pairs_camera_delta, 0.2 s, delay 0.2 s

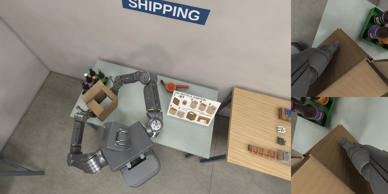R -316 -13 1433, -67 74 2, 6 3 100, 24, tips 47 87 63, 22 120 83, 3 128 87, -15 122 82, -33 103 71. L -409 87 1388, 56 -57 60, 36 -49 -80, 27, tips 46 -87 63, 23 -122 80, 4 -131 84, -15 -124 79, -34 -103 71. Base. Camera 2370, 0 -40 -91

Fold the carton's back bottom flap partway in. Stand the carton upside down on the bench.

R: position x=-7 y=-7 z=+9 rotation rx=-5.4 ry=+3.4 rz=-4.4 grip=-16 index index_x=+0 index_y=-2 index_z=+2 middle middle_x=+0 middle_y=-8 middle_z=+7 ring ring_x=+0 ring_y=+0 ring_z=+0 | L: position x=+1 y=-9 z=+9 rotation rx=-3.5 ry=+4.8 rz=-4.3 grip=-15 index index_x=+0 index_y=+1 index_z=+1 middle middle_x=+0 middle_y=+10 middle_z=+10 ring ring_x=-1 ring_y=-1 ring_z=-2 little little_x=+0 little_y=+0 little_z=-1 | base forward=+0 left=+0 turn_left=+0.0
